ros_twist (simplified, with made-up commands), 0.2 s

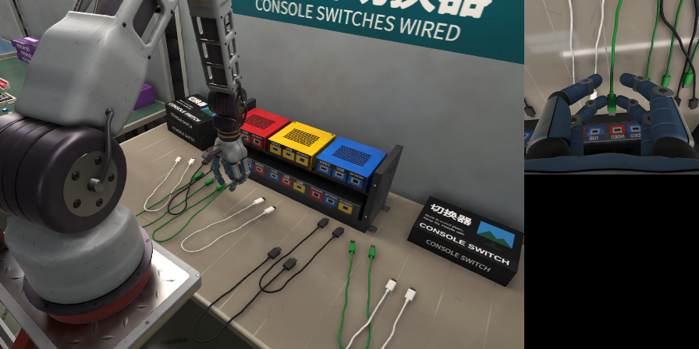R 634 117 898, 1 0 -100, 9 100 1, 24, tips 18 -20 147, 18 20 146, -18 13 145, -18 -13 146. Base. Camera 66 -386 1481, 66 46 -59, 58 -81 2

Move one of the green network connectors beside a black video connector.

twist: {linear: {x: 0.027, y: -0.228, z: 0.002}, angular: {x: -0.03, y: 0.01, z: -0.32}}
gripper: {position: 0.024}
thumb: {thumb_x: 0.000, thumb_y: 0.000, thumb_z: 0.000}
index: {index_x: 0.000, index_y: 0.000, index_z: 0.000}
middle: {middle_x: 0.000, middle_y: 0.000, middle_z: 0.000}
ring: {ring_x: 0.000, ring_y: 0.000, ring_z: 0.000}
cmd_vel: {linear: {x: 0.000, y: 0.000}, angular: {z: 0.00}}
